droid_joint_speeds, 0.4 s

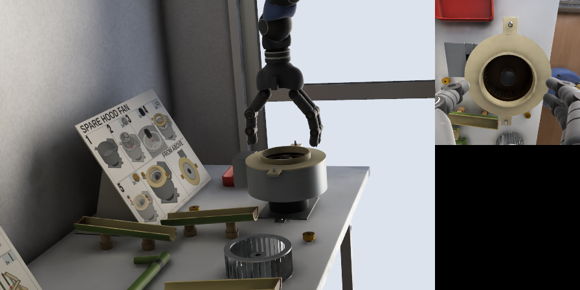R joints 131 40 -126 109 -74 26 -36, 729 -277 981, 0 0 -100, -99 -15 0, 131, tips 0 -77 177, 15 76 178, -15 76 178. Torso joints 539. Base. Camera 38 1237 1412, 48 -84 -26, -87 -48 -9

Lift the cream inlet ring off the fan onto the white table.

[-0.08, 0.02, -0.01, 0.02, 0.05, -0.08, 0.02, 0.18, 0.000, 0.009, 0.001, 0.000, -0.008, 0.001, 0.000, -0.007, 0.000, 0.000, 0.000, 0.000, 0.000]
